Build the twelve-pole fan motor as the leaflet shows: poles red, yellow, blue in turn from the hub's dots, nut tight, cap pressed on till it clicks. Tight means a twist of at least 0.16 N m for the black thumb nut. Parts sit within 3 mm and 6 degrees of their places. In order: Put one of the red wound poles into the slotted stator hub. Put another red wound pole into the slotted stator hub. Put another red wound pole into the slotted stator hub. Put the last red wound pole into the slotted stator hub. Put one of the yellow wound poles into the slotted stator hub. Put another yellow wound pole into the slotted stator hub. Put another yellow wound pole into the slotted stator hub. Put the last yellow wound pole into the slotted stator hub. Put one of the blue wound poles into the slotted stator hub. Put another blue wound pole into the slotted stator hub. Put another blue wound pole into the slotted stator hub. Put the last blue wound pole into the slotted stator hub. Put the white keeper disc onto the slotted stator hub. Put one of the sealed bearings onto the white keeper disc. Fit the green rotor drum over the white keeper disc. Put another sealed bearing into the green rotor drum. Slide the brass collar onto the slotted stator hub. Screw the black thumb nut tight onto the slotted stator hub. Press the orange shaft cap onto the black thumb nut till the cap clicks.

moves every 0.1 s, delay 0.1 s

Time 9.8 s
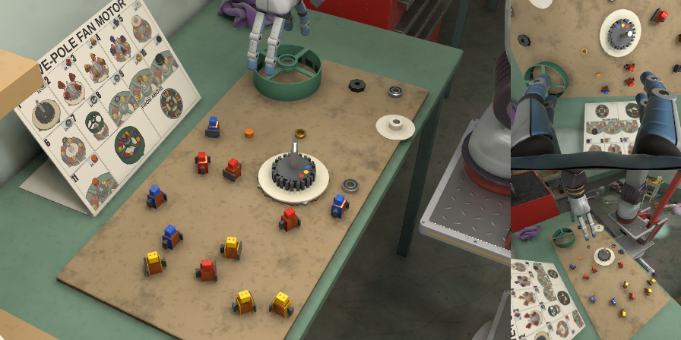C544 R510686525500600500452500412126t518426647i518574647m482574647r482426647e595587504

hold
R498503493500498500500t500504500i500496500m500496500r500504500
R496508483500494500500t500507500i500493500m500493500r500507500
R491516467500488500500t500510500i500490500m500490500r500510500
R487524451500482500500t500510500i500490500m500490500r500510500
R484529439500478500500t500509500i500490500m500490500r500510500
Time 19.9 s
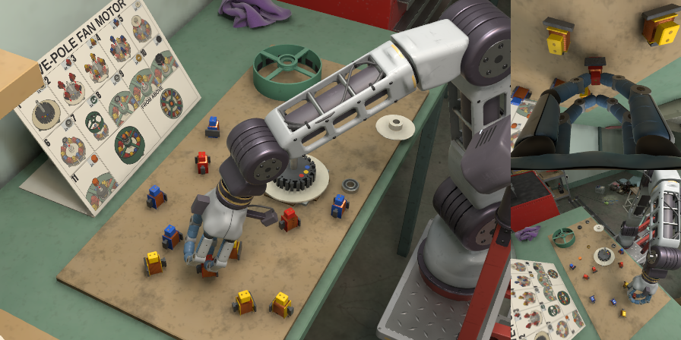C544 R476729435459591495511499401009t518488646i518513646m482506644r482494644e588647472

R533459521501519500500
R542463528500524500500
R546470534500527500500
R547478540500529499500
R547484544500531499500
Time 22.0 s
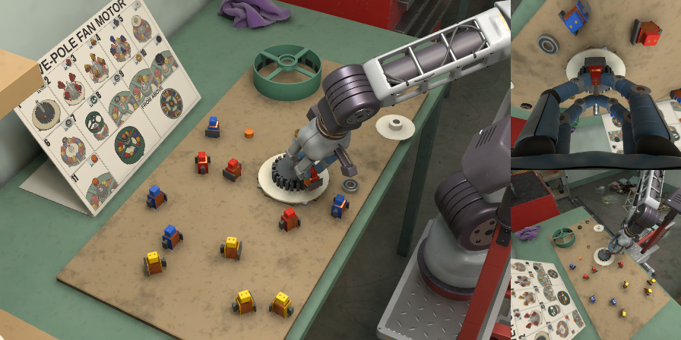C544 R524726486479591535415500448009t518488646i518513646m482506644r482494644e627647484

R499504501
R500507501500500501500
R500509501
R500510500
R500510500
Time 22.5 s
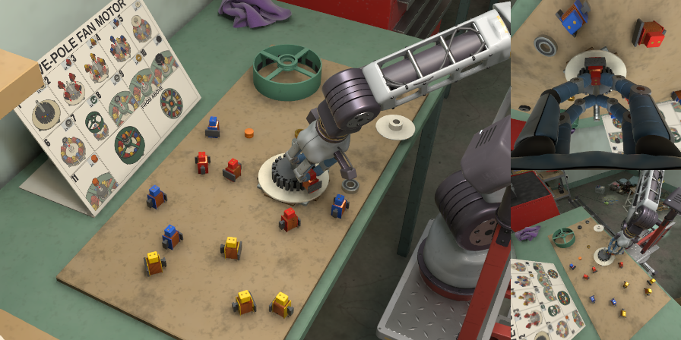C544 R523729487478591535415499448009t518488646i518513646m482506644r482494644e626647483

R500508500
R500505500
hold
hold
R500499500t500508497i500489496m500494498r500506498
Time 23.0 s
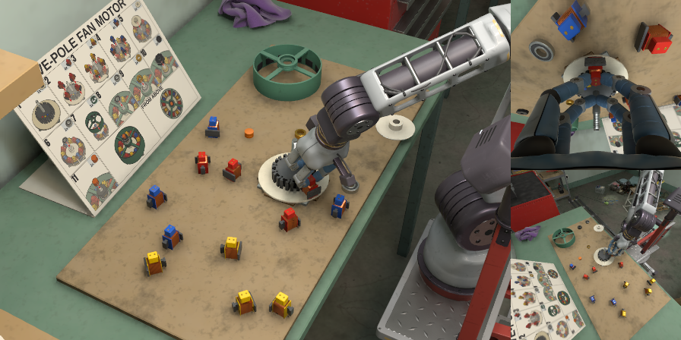C544 R523732487478591535415499448009t518488646i518513646m482506644r482494644e626647483

R500498500t500503499i500496499m500498499r500502499
R500495499t500499500i500501500m500501500r500499500
R501491498
R501483498t500499500m500501500r500499500
R498476499499501499500i500500499r500499500
R488468504496503497500t500496500i500504500m500506501r500494501
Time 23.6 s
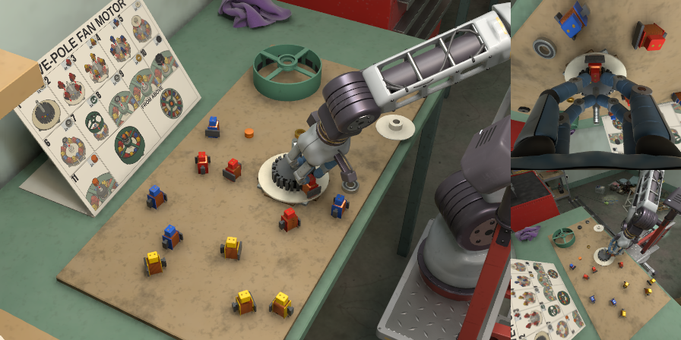C544 R524727486478591535415499448012t518486646i518514646m482508644r482492644e627648484

R476463510493506495500t500493500i500508500m500511502r500489502
R463465517489509493500t500490500i500510501m500515502r500485502
R452473522485512492500
R445484526482513492500i500504500
R442493528481514493500m500503500r500497500
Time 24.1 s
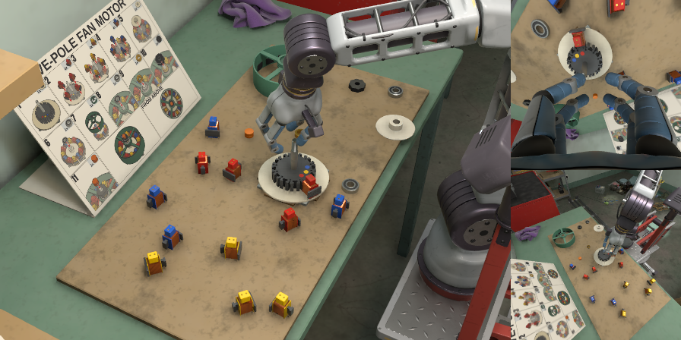C544 R507711493492598519408500461031t518476647i518523647m482522646r482478646e603645480

R441503528480515494500m500502500r500498500
R442511528480515494500
R446522526481513496500
R452532523483512497500
R464539517487509498500
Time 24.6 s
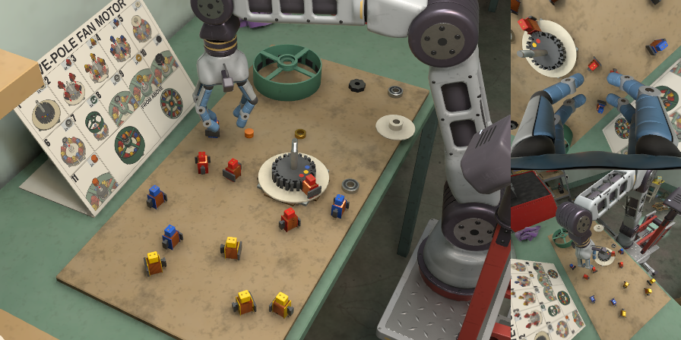C544 R479715505503599485401500484033t518475647i518524646m482524646r482476646e566654492

R476541511491506499500
R488531505
R495520502498502501500
hold
hold
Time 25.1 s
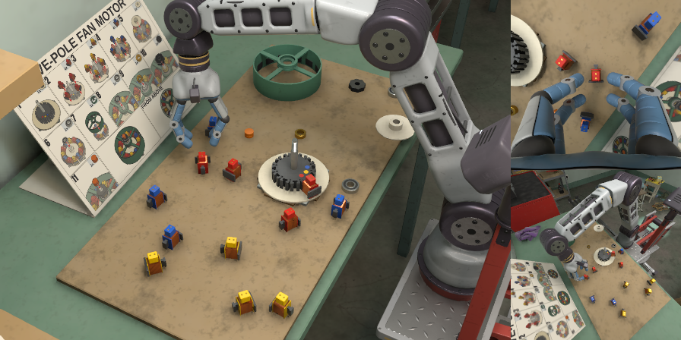C544 R470730509502596474400500492033t518475647i518524646m482524646r482475646e558659496

R500500500
hold
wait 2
R500504500t500503500i500497500m500497500r500503500
R500509500t500505500i500495500m500496500r500505500
R500514501t500505500m500496500
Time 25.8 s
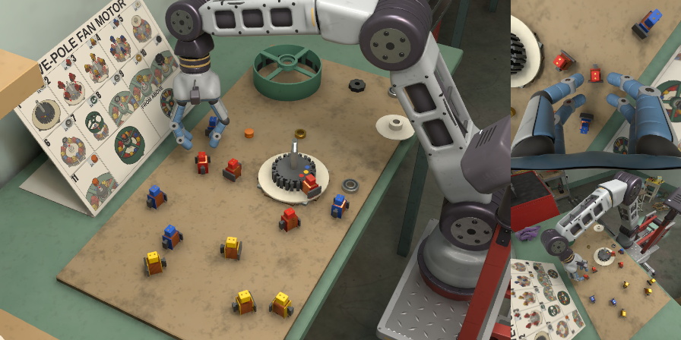C544 R470731509502596474400500492030t518477647i518523646m482523646r482477646e558659496

R500516501t500505500i500495500m500496500r500505500
R500514501501500500500t500505500i500495500m500496500r500505500
R500510500t500505500m500496500r500505500
R500505500t500505500i500495500m500496500r500505500
Rt500505500i500495500m500496500r500505500
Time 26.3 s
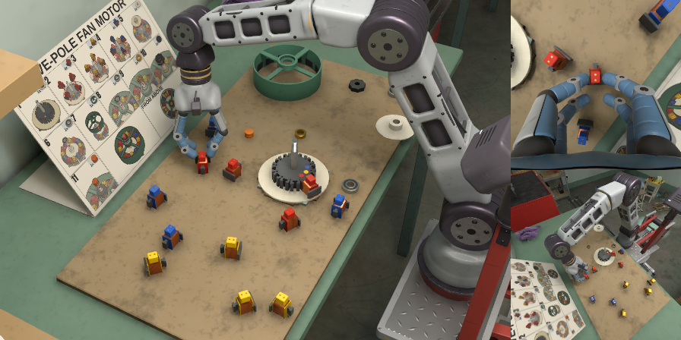C544 R470738510502597474400500492015t518485647i518516646m482518646r482484646e557659497

R500500500t500504500i500495500m500496500r500505500
Rt500499500i500500499m500496500r500504500
R500499500t500499499i500500499m500496500
R500498500t500505498i500495498m500497499r500503499
R500494500t500509497i500489497m500493497r500508497
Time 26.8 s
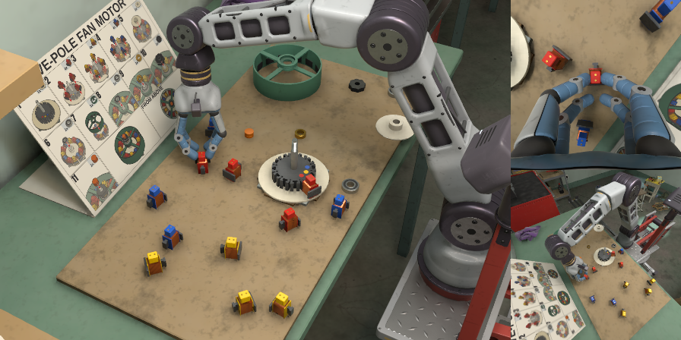C544 R470738510502597475400500492013t518486647i518515646m482512646r482490646e557659497

R501490501t500512496i500484494m500488494r500513494
R508481505500497500500t500511496i500483493
R517474511500493500500
R532470516500487500500
R544472517499483500500
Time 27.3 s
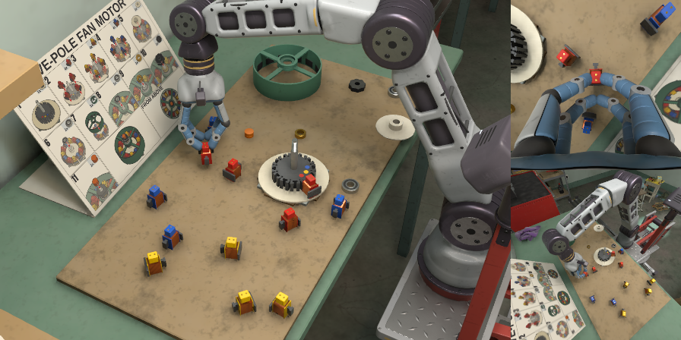C544 R475729513504597475401500486009t518488647i518513646m482507644r482495644e563656497

R553476512499480500500
R555483503500479499500
R552494494500480499500
R544504489500484499500
R528514491500490499500
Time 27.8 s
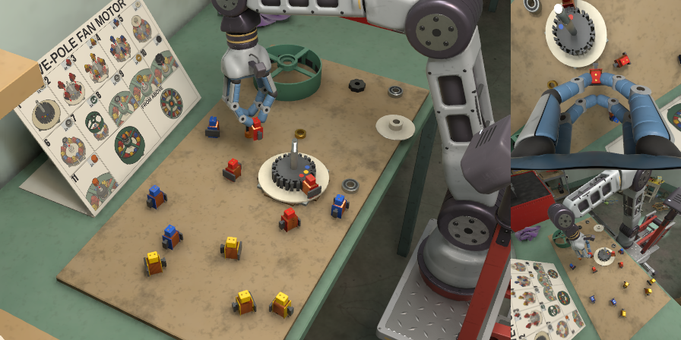C544 R501721515512597477412499453009t518488647i518513646m482507644r482495644e581649491

R513518495500495499500
R504518499
R501512500
R500506500
hold
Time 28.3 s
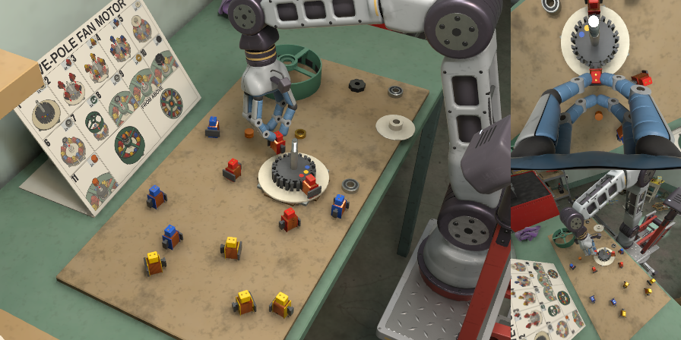C544 R507729513514596477415500448009t518488647i518513646m482507644r482495644e583649490

R500500500
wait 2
R500501500
R500503500
R501505500500499499500
R501507500
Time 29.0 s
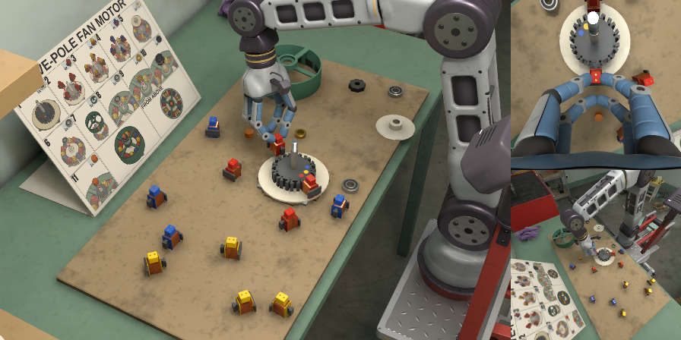C544 R507730513514596478415500448009t518488647i518513646m482507644r482495644e582649490

R500509499
R500510500
R500510500
R500508500
hold
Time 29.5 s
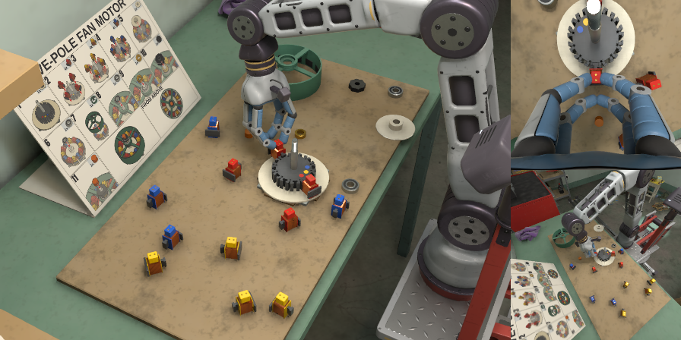C544 R507734513515596478415501447009t518488647i518513646m482507644r482495644e581649491

hold
R500501500
hold
Rt500508496i500488495m500494497r500506497
Rt500503499i500496499m500498499r500502499
R500500500t500499500i500501500m500501500r500499500
R499497501
R499493502t500499500i500501500m500501500r500499500
R498487502500502501500t500499500m500501500r500499500
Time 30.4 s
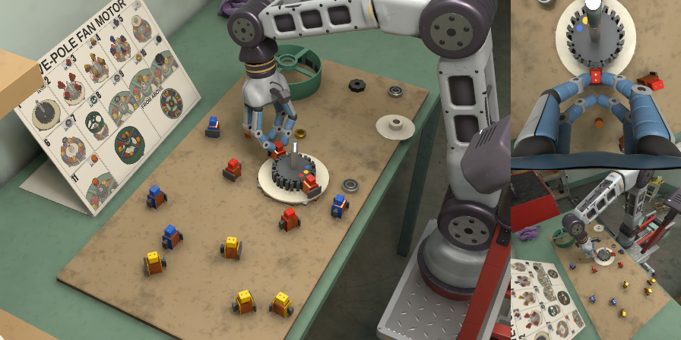C544 R507734513515596478415501447012t518486647i518515647m482509644r482494644e581649491

R497482501502505501500t500497500i500503500m500503500r500497500
R492481498506513503500t500494500i500506500m500508501r500490501
R488484494512521505500t500491500i500510500m500513502r500486502
R485487489517530506500t500492500m500512502r500486502
R483491485520536505500i500505500r500490501
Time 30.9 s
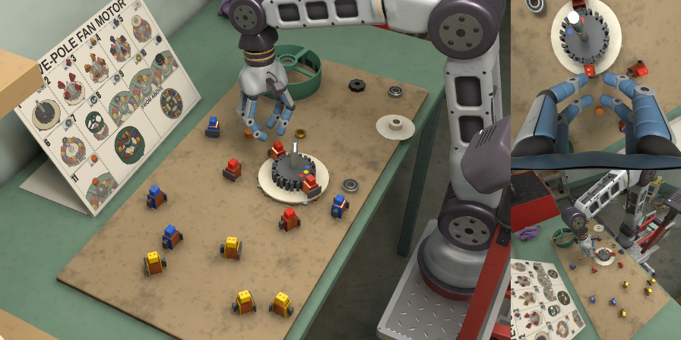C544 R503726512506599487406501467027t518479647i518522647m482518645r482483646e587648487

R481493483522539503500m500504501
R480495482523539500500
R479496482523539497500m500502500
R478499482521538494500m500501500
R481505485517531494500
